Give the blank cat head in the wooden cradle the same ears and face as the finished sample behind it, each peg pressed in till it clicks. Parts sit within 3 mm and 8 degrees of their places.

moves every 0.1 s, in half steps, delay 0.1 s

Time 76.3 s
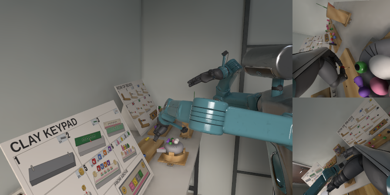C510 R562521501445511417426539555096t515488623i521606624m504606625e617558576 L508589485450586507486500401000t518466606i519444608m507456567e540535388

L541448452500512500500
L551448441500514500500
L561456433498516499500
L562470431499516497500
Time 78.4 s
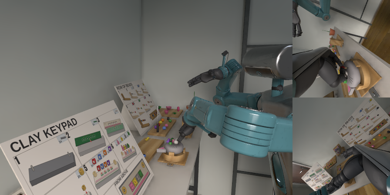C510 R562521501445511417426539555096t515488623i521606624m504606625e617558576 L532579460451584524466507406000t518466606i519444608m507457568e550533355

L500508500
L500508500
L500508500
L500508500
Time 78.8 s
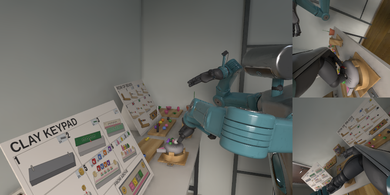C510 R562521501445511417426539555096t515488623i521606624m504606625e617558576 L532581460451584524467507406000t518466606i519444608m507457568e549534355

hold
hold
hold
Lt500499500i500501500
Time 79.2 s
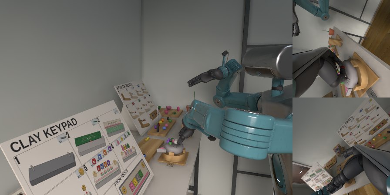C510 R562521501445511417426539555096t515488623i521606624m504606625e617558576 L532582460451584524466507406000t518466606i519444608m507457568e549534355

Lt501500500i500501500
Lt500501500i500499500
Lt500502500i500498500
Lt500503500i500497500
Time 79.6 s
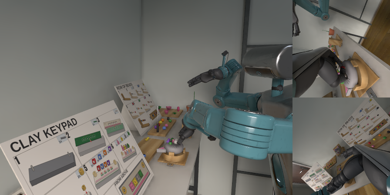C510 R562521501445511417426539555096t515488623i521606624m504606625e617558576 L532582460451584524466507406001t518466606i518443608m507457568e549534355

Lt500503500i500496500
Lt500501500i499496500m500500503
Lm500500505
Lt500499500
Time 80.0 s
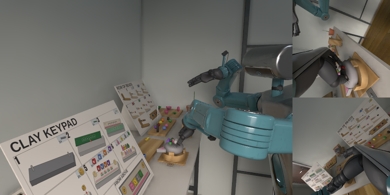C510 R562521501445511417426539555096t515488623i521606624m504606625e617558576 L532582460451584524466507406006t518469606i518438608m507457571e549534355

L500498500
L500490500m499500502
L500480500
L496476503499498497500
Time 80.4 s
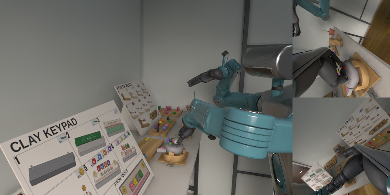C510 R562521501445511417426539555096t515488623i521606624m504606625e617558576 L532580460451584524466507406006t518468606i518438608m506457574e549534355

L494474506498494490500
L487476511497490480500
L483478516496486473500
L480482517495484470500e489484533
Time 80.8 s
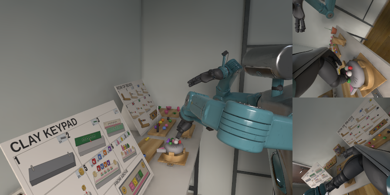C510 R562521501445511417426539555096t515488623i521606624m504606625e617558576 L530575462461590519474509404006t518468606i518438608m506457574e548531359

L482482517496484469500e489486533
L482482517495484470500
L483484516496486473500
L487488511499490481500
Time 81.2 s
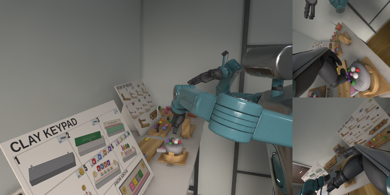C510 R562521501445512417426539555096t515488623i521606624m504606625e617558576 L526572465480597513487510401006t518468606i518438608m506457574e546529365

L494494506500494491500
L499498502
hold
hold
Lt503498501i500497501m500500501
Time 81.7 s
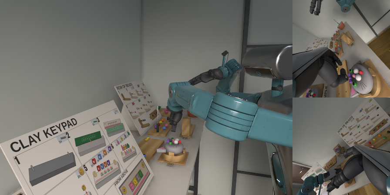C510 R562521501445511417426539555096t515488623i521606624m504606625e617558576 L526571466484598512490511401006t518468606i518438608m506457574e545529366

Lt524487502i498480509m500500514
Lt541470495i501447507m498472545
Lt543454482i506434495m497419545
Lt523447470i507442480m499398516
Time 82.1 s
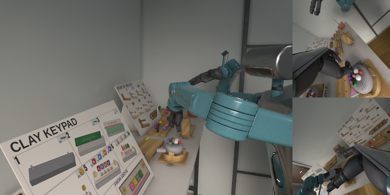C510 R562521501445511417426539555096t515488623i521606624m504606625e617558576 L526571466483598512490511401018t558442604i518388617m504430620e545529366

Lt498454470i509470481m501422487
Lt489471479i505488489m501467482
Lt491488491i502501500m500493494
Lt497505504i494522518m499520511
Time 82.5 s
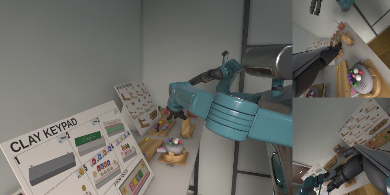C510 R562521501445511417426539555096t515488623i521606624m504606625e617558576 L526571466483598512490511401027t559397573i526358599m504353609e545529366

Lt495522513i491555529m499568514
Lt484536513i492580522m501596481
Lt471545503i498571508m503576455
Lt472537495i501545497m502535454
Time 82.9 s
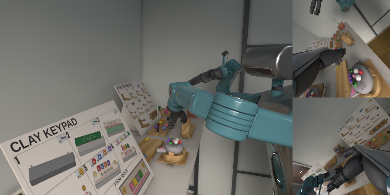C510 R562521501445511417426539555096t515488623i521606624m504606625e617558576 L526571466483598512490511401000t542430587i516435628m505449598e545529366

Lt480525496i501518496
Lt490509496i500504499m500501492
Lt494503497i500503499
L500512500498500499500t497501498m500500499
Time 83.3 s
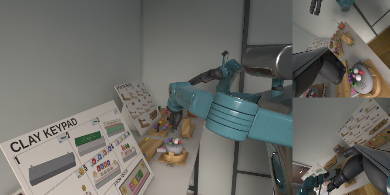C510 R562521501445511417426539555096t515488623i521606624m504606625e617558576 L526571466483598512490511401000t523455583i517451625m506456575e545529366

L500534500t499501498
L502540501
L500526500
L499520497
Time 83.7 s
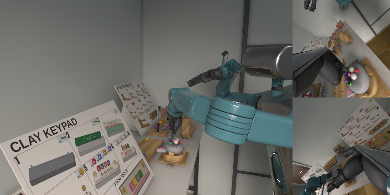C510 R562521501445512417426539555096t515488623i521606624m504606625e617558576 L526577466484598512490510401000t521456581i517453624m506456574e545531367

L499534493
L500542491e499508497
L498540492e498508499
L498530495i500499500e497504505
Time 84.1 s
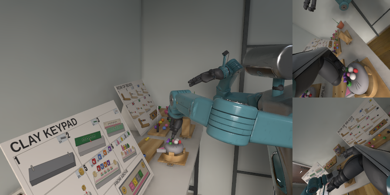C510 R563521501445511417426538555096t515488623i521606624m504606625e617558576 L526577466482597514490513401000t521456581i517453624m506456574e545532365

L498510499
L497494496
L496484491i500497501
L494480481i500500501
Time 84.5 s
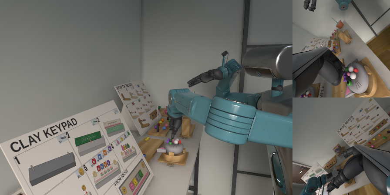C510 R562521501445512417426539555096t515488623i521606624m504606625e617558576 L526576465484598512490510401000t521456581i517452624m506456574e545531366

L491488470
L486496463
L487500461
L491504470
